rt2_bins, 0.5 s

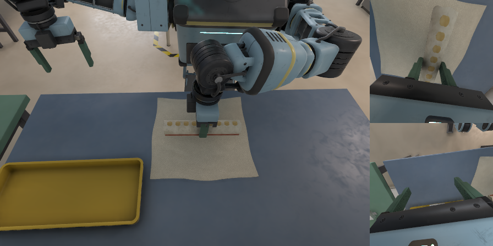R 364 -464 173, 4 7 -100, -18 98 6, 110. L 510 -79 92, 0 0 -100, 100 4 0, 42. Base. Camera 840 -121 557, -59 -1 -81, -3 100 1

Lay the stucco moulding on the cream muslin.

0 135 121 105 138 119 183 0 128 128 128 128 128 128 184 128 128 128
